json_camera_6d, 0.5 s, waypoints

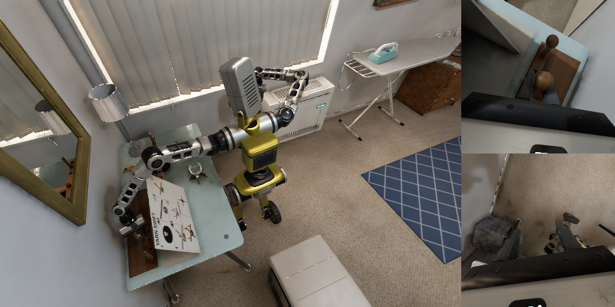R 193 -400 1624, 7 64 76, 89 31 -34, 64. L -436 430 1099, 34 86 38, -82 46 -33, 15. Base. Camera 1947, -7 -64 -76
{"right": {"position": [0.193, -0.400, 1.624], "rotation": [0.452, -0.703, 0.549, 0.889, 0.308, -0.338], "gripper": 0.064}, "left": {"position": [-0.436, 0.430, 1.099], "rotation": [0.455, 0.200, -0.868, -0.824, 0.464, -0.325], "gripper": 0.015}, "base": [0.000, 0.000, 0.000]}

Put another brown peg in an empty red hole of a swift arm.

{"right": {"position": [0.193, -0.400, 1.624], "rotation": [0.452, -0.702, 0.550, 0.889, 0.308, -0.338], "gripper": 0.064}, "left": {"position": [-0.523, 0.300, 1.140], "rotation": [0.085, 0.326, -0.941, -0.988, 0.150, -0.037], "gripper": 0.000}, "base": [0.000, 0.000, 0.000]}
